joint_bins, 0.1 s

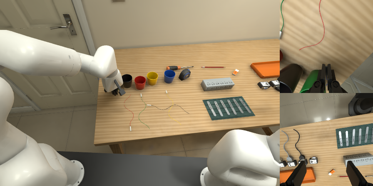R joints -16 8 -28 99 4 74 135, 445 -674 221, 0 0 -100, 0 100 0, 89. L joints 43 2 -22 133 1 45 -119, 468 168 66, 1 0 -100, -65 76 -1, 5. Camera -27 3 699, 61 3 -79, 4 -100 0

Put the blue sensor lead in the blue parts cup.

128 128 128 128 128 128 128 255 127 119 129 120 124 144 131 3
